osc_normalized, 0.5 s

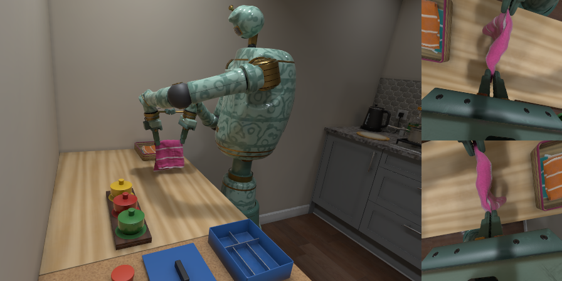R 305 -64 164, 19 7 -98, 34 -94 0, 2. L 425 -21 162, -21 -8 -98, -35 94 0, 8. Base. Camera 351 1154 537, -15 -95 -28, -99 12 10

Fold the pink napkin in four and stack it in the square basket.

[0.038, -0.234, 0.157, 0.004, -0.009, 0.012, 0.96, 0.037, -0.229, 0.155, -0.006, 0.001, 0.006, 0.92, 0.000, 0.000, 0.000]
